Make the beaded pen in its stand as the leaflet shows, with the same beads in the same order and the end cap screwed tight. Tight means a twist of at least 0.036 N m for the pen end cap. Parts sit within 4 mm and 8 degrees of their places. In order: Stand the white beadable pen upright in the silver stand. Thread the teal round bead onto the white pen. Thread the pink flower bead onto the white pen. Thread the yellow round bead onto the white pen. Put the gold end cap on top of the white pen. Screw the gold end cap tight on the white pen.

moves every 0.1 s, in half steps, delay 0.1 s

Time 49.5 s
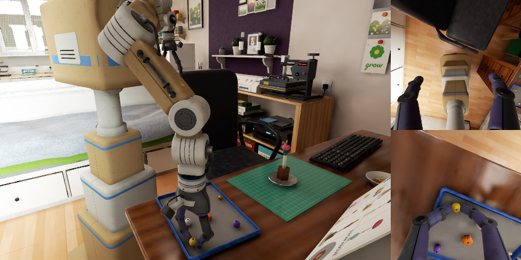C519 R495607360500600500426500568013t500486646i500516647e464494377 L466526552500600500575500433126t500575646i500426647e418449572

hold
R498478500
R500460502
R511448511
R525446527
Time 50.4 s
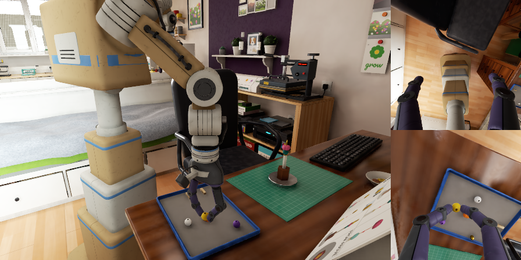C519 R507592371500600500426500567013t500486646i500516647e469484376 L466526552500600500575500433126t500575646i500426647e418449572

R577458571500496500500
R575456570
R577456573500496500500e569496517
R577456573
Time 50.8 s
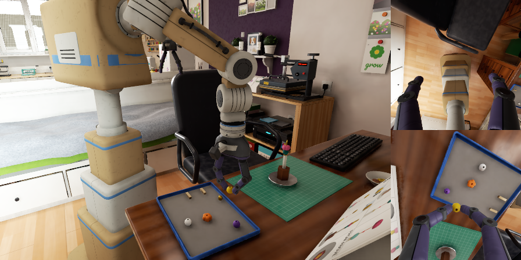C519 R524584386500600499424500565013t500486646i500516647e483482378 L467526552500600500575500433126t500575646i500426647e417449572

R577456573502498500500
R579456573502496500500
R577458571500496500500
R577456573
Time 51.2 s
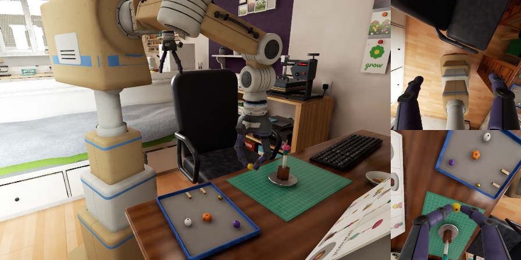C519 R541575401500600500423500563013t500486646i500516647e499480385 L467526552500600500575500433126t500575646i500426647e417449572

R575456570500498500500
R577456573500496500500
R577456571
R575458570500496498500
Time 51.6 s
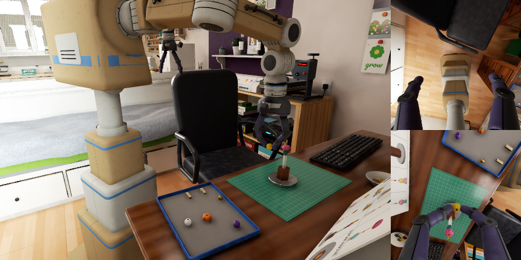C519 R559566418499600500421500562013t500486646i500516647e514478398 L467526552500600500575500433126t500575646i500426647e417449572

R571462568
R560470559
R538488538498498500500
R516508516
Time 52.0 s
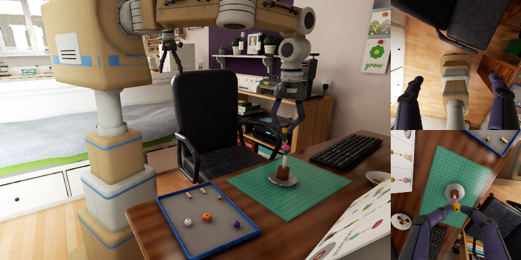C519 R572560430500600500420500560013t500486646i500516647e525477412 L467526552500600500575500433126t500575646i500426647e417449572

R502510502
R496502500500500498500
hold
hold
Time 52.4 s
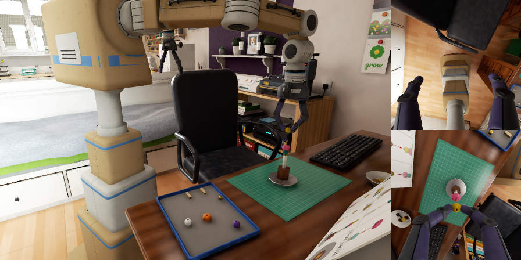C519 R573562431500600500420500560013t500486646i500516647e526477413 L467526552500600500575500433126t500575646i500426647e417449572

hold
hold
hold
R496510500e503496508
R498524500
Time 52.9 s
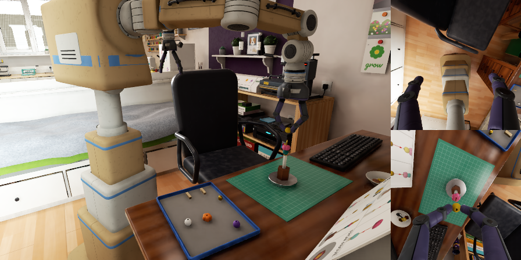C519 R573563431500600500420500560013t500486646i500516647e526477413 L467526552500600500575500433126t500575646i500426647e417449572

R498524500
R496520500
R496516500
R496514500
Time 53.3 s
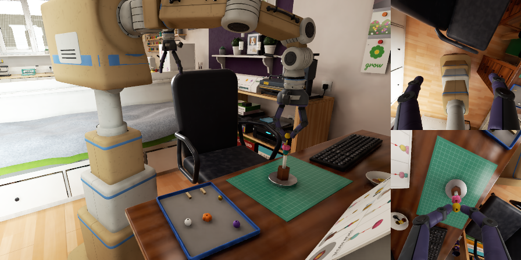C519 R574569431500600500420500560013t500486646i500516647e527478415 L467526552500600500575500433126t500575646i500426647e417449572

R496506500
hold
hold
hold
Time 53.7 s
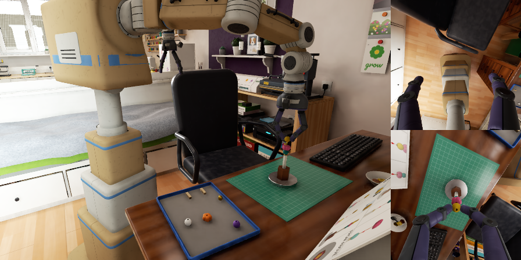C519 R574570431500600500420500560013t500486646i500516647e527478415 L467526552500600500575500433126t500575646i500426647e417449572

hold
R496510502
R496520502
R496516502
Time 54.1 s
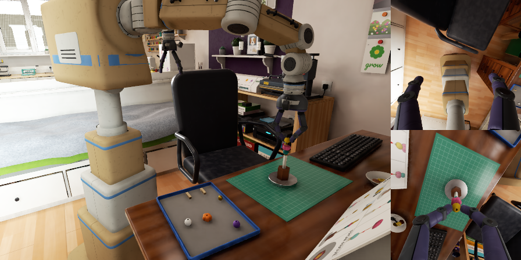C519 R573573431500600500420500560013t500486646i500516647e527479416 L467526552500600500575500433126t500575646i500426647e417449572

hold
hold
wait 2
R496496500t500506498
Rt500497501i500499500
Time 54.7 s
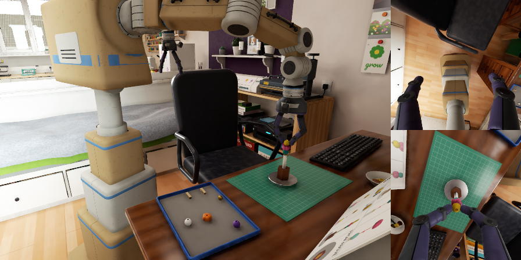C519 R574574431500600500420500560013t500486646i500516647e527479416 L467526552500600500575500433126t500575646i500426647e417449572

Rt500480505i500518504
Rt500457504i500541504
Rt500453501i500553500
Rt500464496i500541496
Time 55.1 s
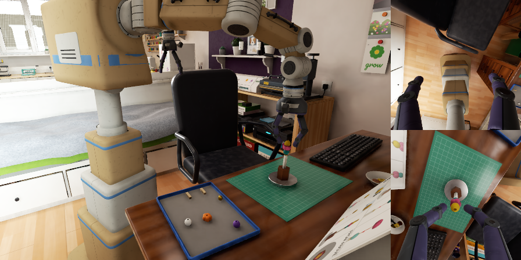C519 R574574431500600500420500560069t500455652i500541652e527479416 L467526552500600500575500433126t500575646i500426647e417449572

Rt500481496i500524495
Rt500490497
Rt500494498
Rt500496498
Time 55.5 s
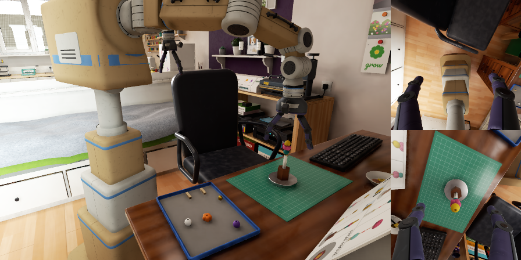C519 R574574431500600500420500560126t500427647i500573647e527479416 L467526552500600500575500433126t500575646i500426647e417449572

R494496499t500504499i500494499
R481502494500504500500t500512500i500488500
R464510484500508500500t500512500
R441520473500512500500t500510500i500489500
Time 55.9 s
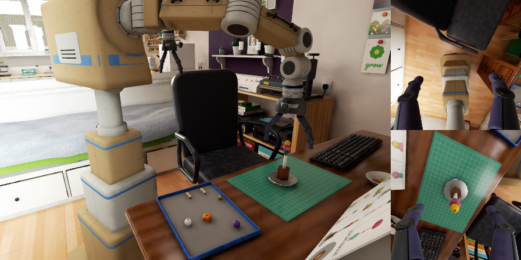C519 R571575430500600499421500561114t500434647i500565647e525479413 L467526552500600500575500433126t500575646i500426647e417449572

R423528466500516500500t500507500i500490500
R412532460502518500500t500505500i500490500
R406534458502518500500t500505500i500490500
R404536459502520500500t500506499i500489499
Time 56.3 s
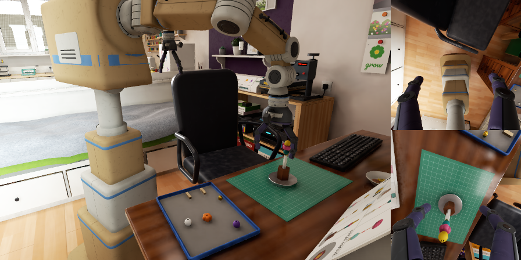C519 R556581423500600499429500570093t500443646i500553647e516478400 L467526552500600500575500433126t500575646i500426647e417449572

R408536462502520500500t500507500i500489496
R408536460502520500500t500508500i500489491e462496464 Le503500494
R406534458500518500500t500508499i500487485e461500468
R406534458502520500500t500508496i500489488e471494475
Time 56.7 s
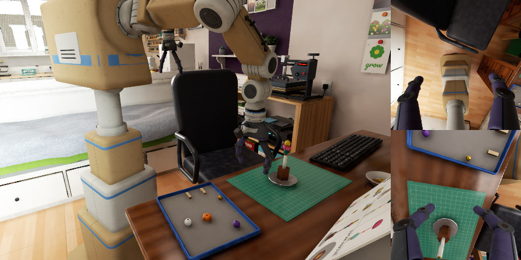C519 R535591413500600499441501581066t500453646i500536638e508477392 L466526552500600500575500433126t500575646i500426647e417448572

R406536458502520500500t500508492i500490492e489488489
R418538463500516500500t500508490i500490497e511492507
R433540473500512500500t500511488e528506519
R458538481500508500500t500510491i500495500e533512526
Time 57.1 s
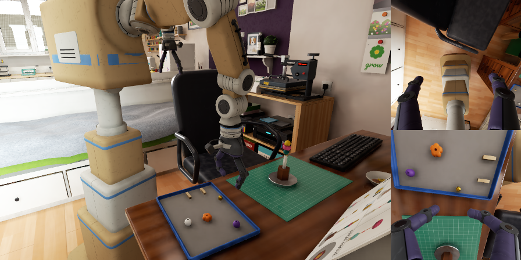C519 R519598406500600499450501587045t500463637i500525631e509475392 L466526552500600500575500433126t500575646i500426647e417448572

R481532490t500508495i500495500e531520528
R494516499502502498500t500505498e520514518
R496504502t500505500
Rt500506500
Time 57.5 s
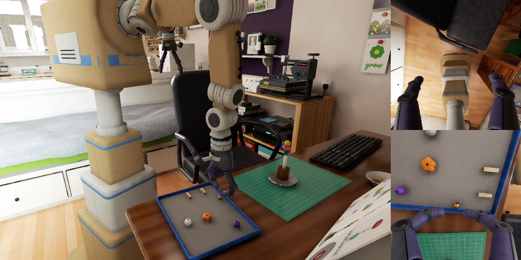C519 R515604404500600500453500588029t500474630i500519630e513478396 L467526552500600500575500433126t500575646i500426647e417448572

Rt500504500i500499499
Rt500505498i500494497
Rt500500499i500498500
Rt500503499i500494498
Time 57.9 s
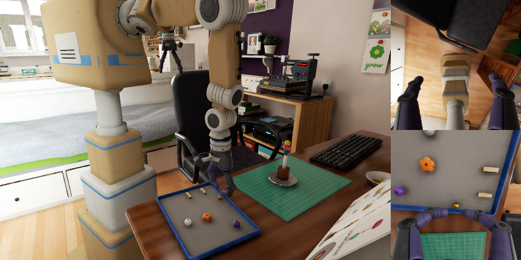C519 R515604404500600500453500588020t500479629i500516629e513478396 L466526552500600500575500433126t500575646i500426647e417448572

Rt500500501i500501501
Rt500502501i500503501
Ri500504502
hold
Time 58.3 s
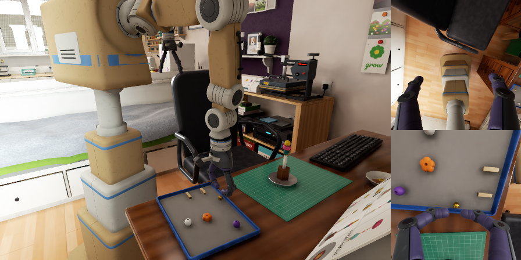C519 R515604404500600500453500588020t500481630i500518631e513478396 L467526552500600500575500433126t500575646i500426647e417448572

hold
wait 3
R498512500
R500526502
R500532504
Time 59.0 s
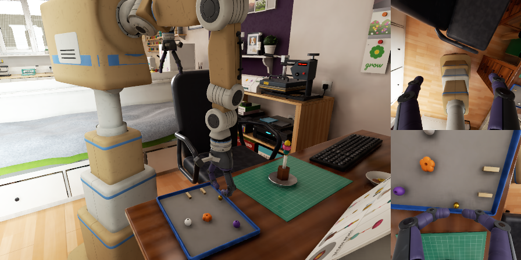C519 R515607404500600500453500588020t500481630i500518631e515481399 L466526552500600500575500433126t500575646i500426647e417448572

R498528502
R496516500
hold
R498498500
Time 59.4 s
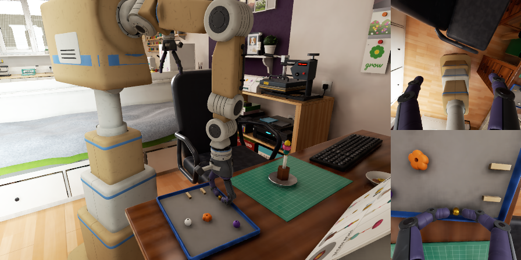C519 R516612405500600500453500588020t500481630i500518631e517485402 L467526552500600500575500433126t500575646i500426647e417448572

Rt500506500i500495500
hold
Ri500495500
Rt500503500i500495500
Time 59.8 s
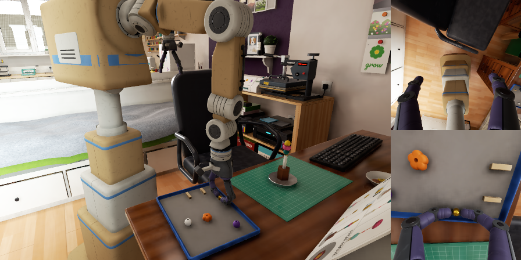C519 R516612405500600500453500588012t500486630i500514631e518485402 L467526552500600500575500433126t500575646i500426647e417448572

Rt500498500i500499499
Rt500500499i500496498
Rt500502498i500494496
Rt500504497i500493496
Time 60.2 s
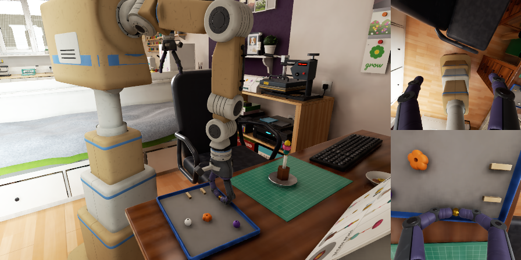C519 R516612405500600500453500588010t500485630i500512630e518485402 L466526552500600500575500433126t500575646i500426647e417448572

Ri500495497
Rt500505498i500494498
hold
hold
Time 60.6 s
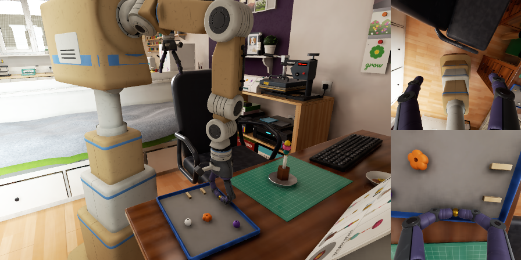C519 R516612405500600500453500588008t500487629i500512630e518485402 L467526552500600500575500433126t500575646i500426647e417448572

R496478500t500505498i500492496
R498460502500498500500
R506448505500486500500
R519444508500470500500e477458473 Le503500494
